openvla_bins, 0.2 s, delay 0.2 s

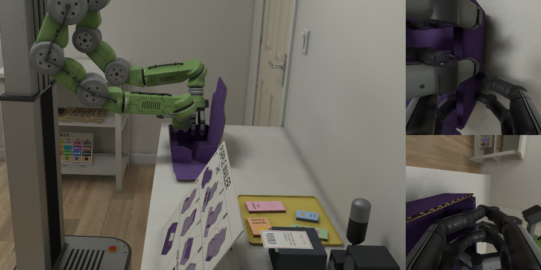R -89 -39 1890, -8 24 97, -1 -97 24, 0, tips 19 10 135, 18 13 149, -18 16 150, -18 12 135. L -23 -7 1914, 2 100 -3, -13 4 99, 9, tips 18 11 145, 18 -13 144, -18 -13 145, -18 10 145. Base. Camera 689, 5 -94 -34

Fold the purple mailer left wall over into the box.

130 110 121 127 127 128 0 128 125 131 128 132 133 128 131 133 128 124 132 128 131 128 146 128 131 9 128 128 128 128 128 128 128 128 128 128 128 128 128 128 128
